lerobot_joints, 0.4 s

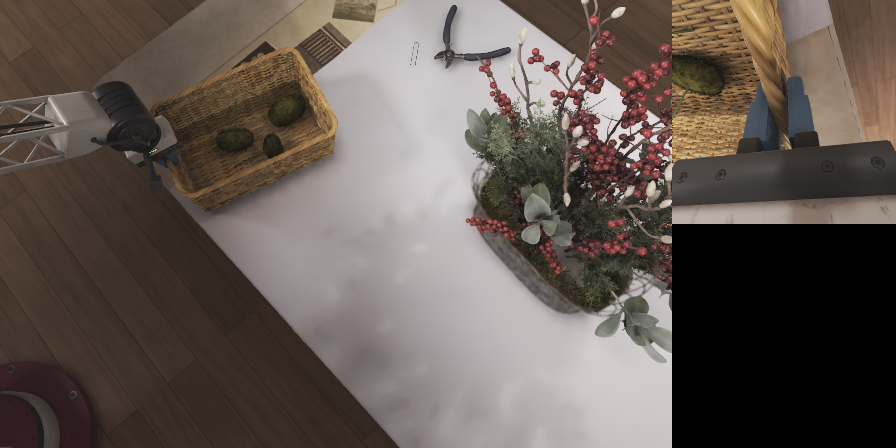R joints 4 33 2 89 0 49 -79, 1006 -70 112, 12 0 -99, -96 26 -12, 11. Camera 974 -724 1124, 18 28 -94, 75 -66 -5
{"j1.pos": 4.1, "j2.pos": 33.3, "j3.pos": 1.8, "j4.pos": 88.6, "j5.pos": 0.4, "j6.pos": 49.3, "j7.pos": -79.1, "grip.pos": 11}

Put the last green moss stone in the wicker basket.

{"j1.pos": 4.1, "j2.pos": 33.3, "j3.pos": 1.8, "j4.pos": 88.6, "j5.pos": 0.4, "j6.pos": 49.3, "j7.pos": -79.1, "grip.pos": 0}
